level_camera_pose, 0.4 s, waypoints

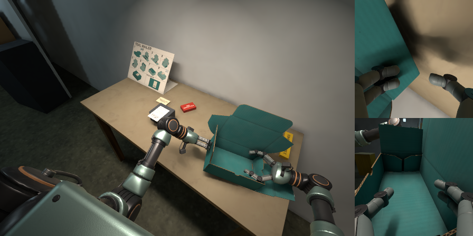R 327 614 327, -87 12 48, 47 -11 87, 77, tips 0 -46 146, 12 45 146, -12 51 146. L 132 614 420, 72 69 7, -58 54 61, 47, tips 0 33 129, 12 -31 131, -12 -30 130. Base. Camera 693, 0 71 70, 100 0 0
R582653332413512548547489587077t500500500i500500500m500500500 L533654355572569507442554561047t500500500i500500500m500500500 B500500500

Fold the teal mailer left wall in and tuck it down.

R581657331412509548547494588076i500501500m500497501 L533656350568571484436569532048m500497501
